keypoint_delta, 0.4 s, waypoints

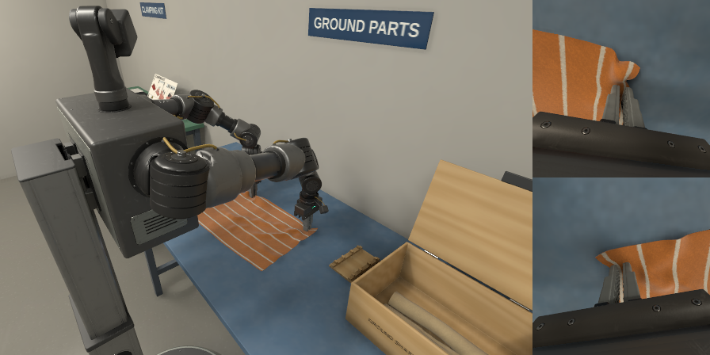R 149 789 996, 1 100 1, -71 1 -71, 7. L -70 789 1235, 0 100 0, 78 0 63, 7. Base. Camera 803, -1 49 87, 100 1 0

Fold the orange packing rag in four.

R499502498493500495502499503 L496502498496501495505500502 B500500500
